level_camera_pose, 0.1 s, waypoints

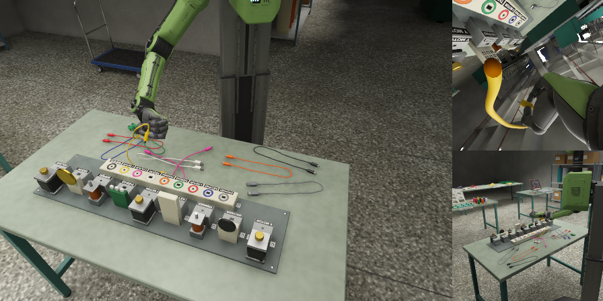R -251 523 673, -18 -33 -93, 96 15 -24, 1, tips 17 35 106, 18 57 108, 6 45 63, -10 44 56. Base. Camera 796, -1 66 75, 100 1 0
R437631418482467407596515476001t500500500i500500500m500500500r500500500 B500500500

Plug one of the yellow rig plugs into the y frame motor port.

R432647406454503411589503454000t502517491i503485490m500499501
